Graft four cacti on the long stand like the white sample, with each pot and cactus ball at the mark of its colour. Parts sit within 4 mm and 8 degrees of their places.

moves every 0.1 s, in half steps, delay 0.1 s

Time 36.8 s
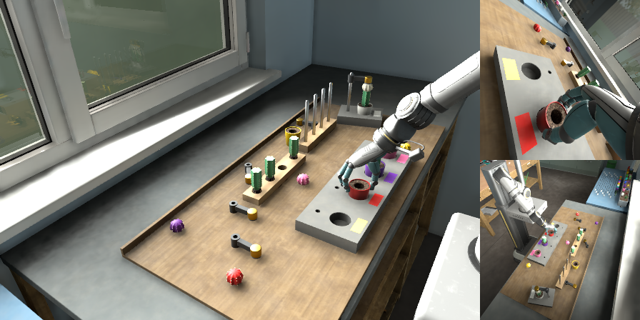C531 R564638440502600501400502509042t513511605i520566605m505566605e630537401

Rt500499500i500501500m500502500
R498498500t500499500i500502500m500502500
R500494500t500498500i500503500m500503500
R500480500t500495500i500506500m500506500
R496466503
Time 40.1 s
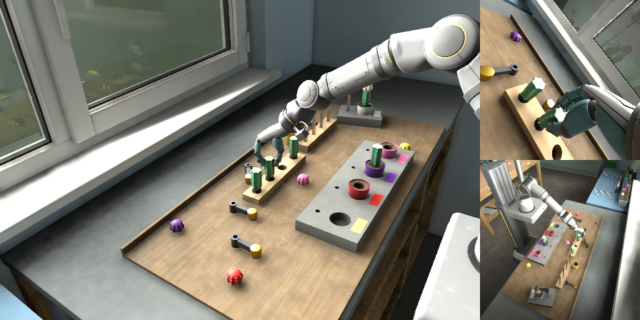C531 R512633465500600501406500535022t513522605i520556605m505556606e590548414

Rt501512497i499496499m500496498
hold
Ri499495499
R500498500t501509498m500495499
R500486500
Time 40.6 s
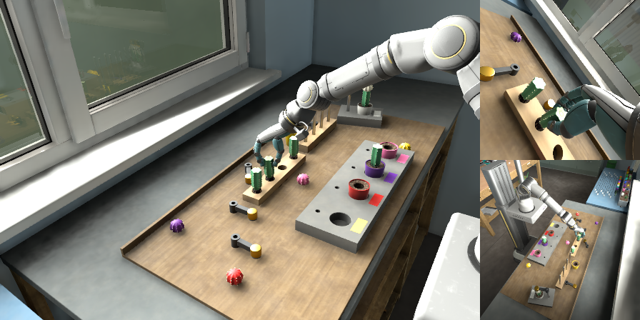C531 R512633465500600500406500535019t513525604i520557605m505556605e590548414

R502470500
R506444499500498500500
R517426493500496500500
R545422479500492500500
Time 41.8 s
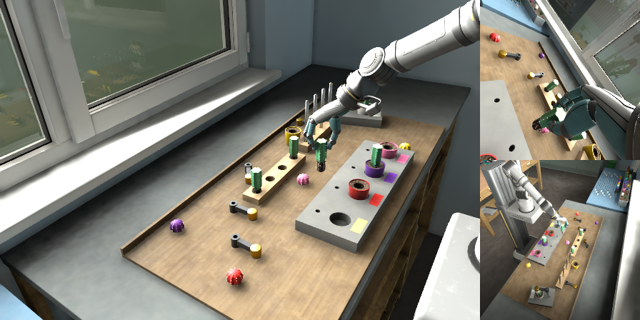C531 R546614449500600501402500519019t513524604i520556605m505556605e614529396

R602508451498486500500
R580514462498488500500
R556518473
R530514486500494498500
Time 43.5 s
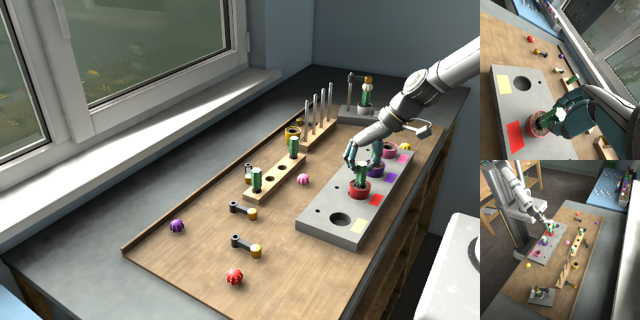C531 R565625440500600500400500509019t513524604i521556605m506556605e626529391

R500504500
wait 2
Rt500507498i499497499m500496498
Rt500502500i500499500m500499500
R498498502t500499500i500501500m500501500
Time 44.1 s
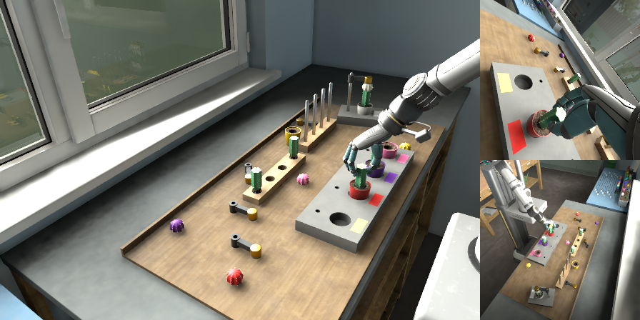C531 R565626440500600500400500509019t512524604i520556605m506556605e626529392

Rt500499500i500502500m500502500
R498494500t500499500i500502500m500502500
R500488500t500498500i500503500m500503500
R500476500t500494500i500505500m500506500
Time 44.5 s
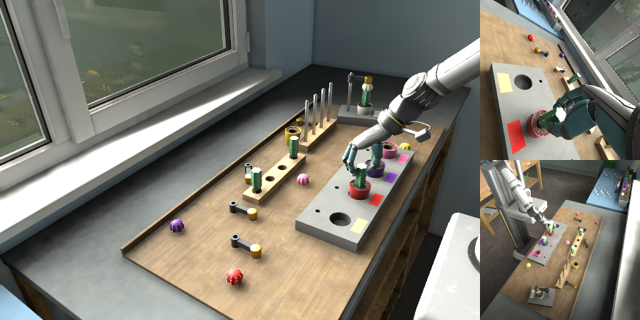C531 R565626440500600500400500509023t512522604i521558605m506558605e626529391

R496466501i500505500
R469458496500504500500t500495500
R437456492500508500500t500499500i499500500m500499500
R401466485500514500500m500499500
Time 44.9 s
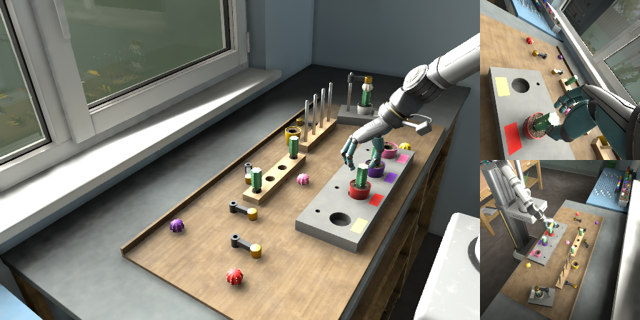C531 R564621440500600500400500510033t512517604i521563605m506563605e624527388

R378480483500516500500
R365494480498518500500t501500500
R361502479500518502500
R361506479500518502500
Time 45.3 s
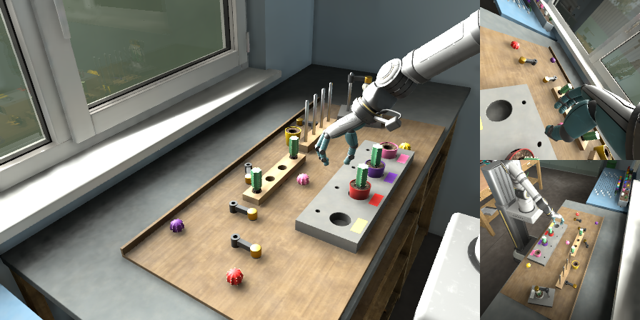C531 R546617437501600500402501518032t512517604i520562605m506562605e615525387

R359508479500518502500
R359512479500518500500
R359514479500518500500
R359516479502518500500
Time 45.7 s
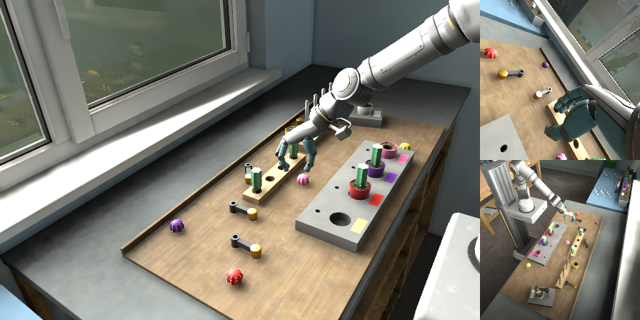C531 R523618433500600499404501528033t513517604i520562605m506562605e602527392

R361518479502518502500
R361520479502518502500
R363522478502518502500
R364524480502518500500
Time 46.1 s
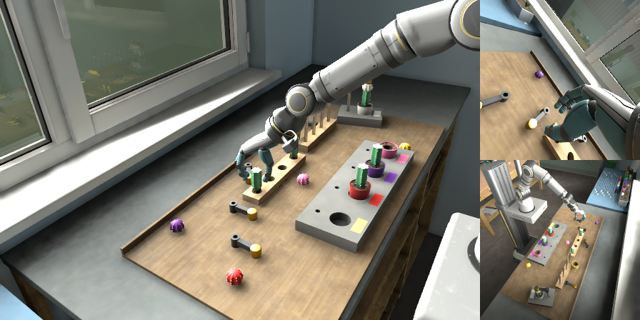C531 R499621429500600499408501538033t513517604i520562605m506562605e583532390

R364528480502518500500
R366534482502518500500
R368540482502518500500
R380546483500518502500
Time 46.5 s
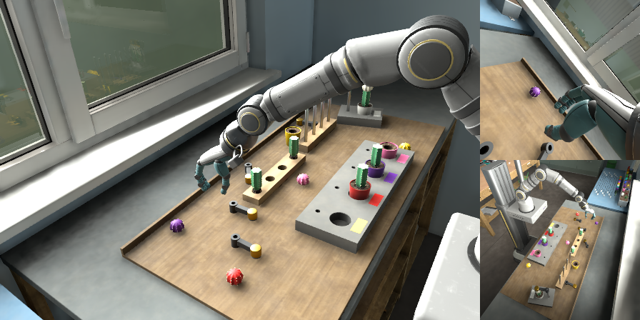C531 R476625425501600499412501547033t513517604i520562605m506562605e564544385

R397552486500516502500
R427554490500512502500
R456548496502510500500
R482534500
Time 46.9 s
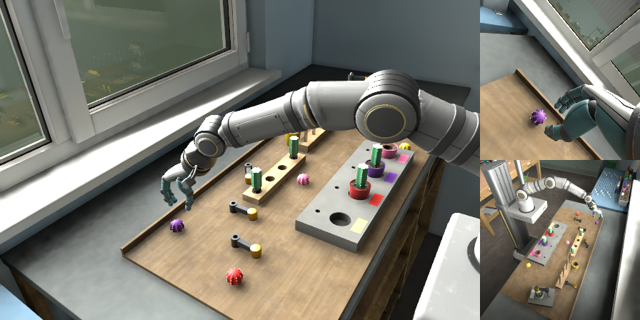C531 R458633422500600499417501555033t513517604i520562605m506562605e551562382

hold
hold
R501500504
hold
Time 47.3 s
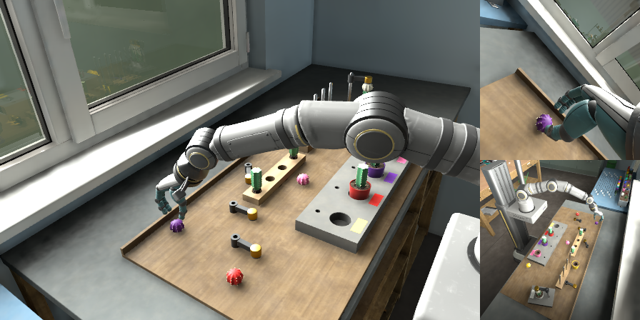C531 R455637422500600500418500558033t513517604i520562605m506562605e548568381

hold
hold
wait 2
R503498504
hold
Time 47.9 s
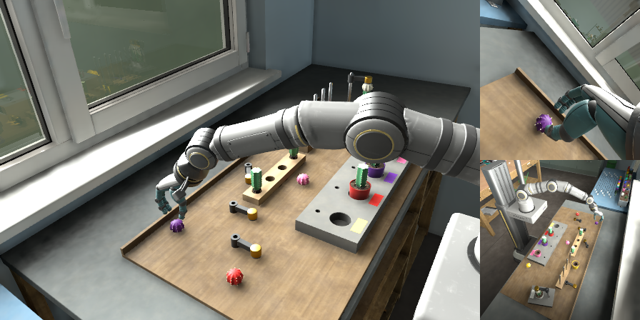C531 R455638422500600500418500558033t513517604i520562605m506562605e548569381

hold
hold
hold
R505514507
R507530515
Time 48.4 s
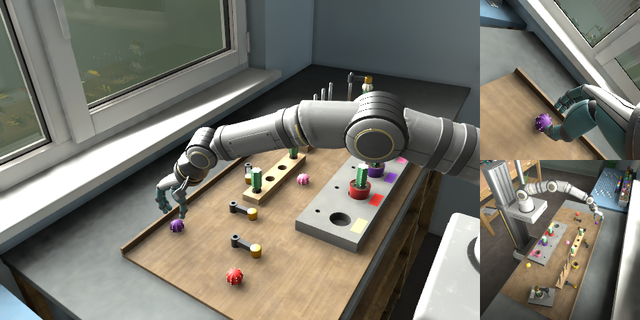C531 R455637422500600500418500558033t513517604i520562605m506562605e548568381

R509544516
R504546511500500502500t500502500i500497500m500497500
R503538505t500504500i500495500m500495500
R502528502m500495500
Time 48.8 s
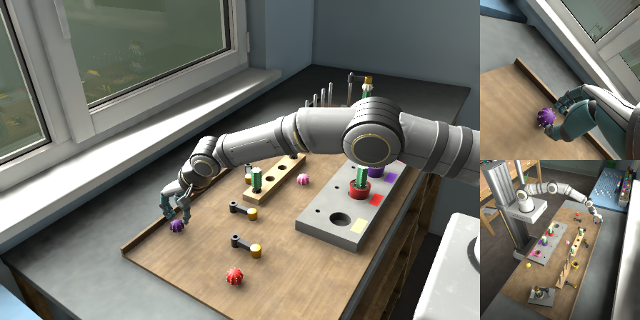C531 R456644424500600500418500558030t513517604i520561605m506561605e548571383

R502516502t500504500i500495500m500495500
Rt500501500i500499500m500499500
Rt500504499i500497499m500499499
Rt501508498i500496498m500498498
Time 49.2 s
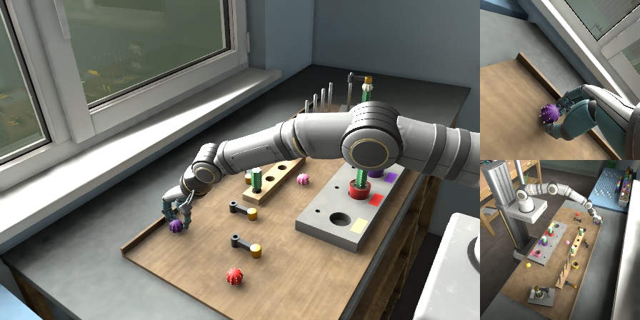C531 R457647425500600500418500558025t513520604i520558606m506556605e548573383

Ri500496499
Rt501509498i499494499m500497499
hold
R500496500t501507499
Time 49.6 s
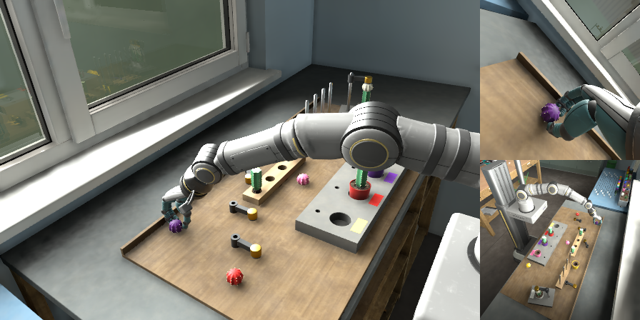C531 R457647425500600500418500558021t513522604i520558605m506554603e548573383

R500486502t502507499i499493498m500499500
R505470503498502500500i499492498m500499500
R520448506498508500500t502508498m500498500
R539430513500512500500t502509498
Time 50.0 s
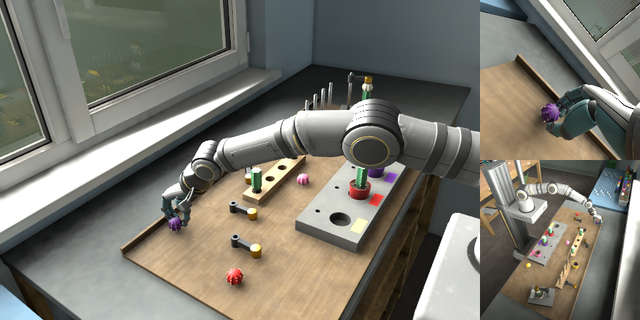C531 R457645425500600500419500558020t513522604i520558605m506552603e548572383

R567422519500518500500
R591422529500520500500
R611432535500522500500
R622442537500522498500
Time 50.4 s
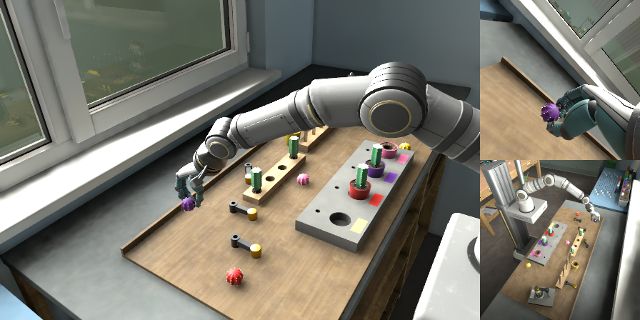C531 R468632428499600500425499566019t513523604i520558605m505551603e553557380

R628452538500522498500
R630458537500522498500
R630464539500524498500
R630466539500524498500
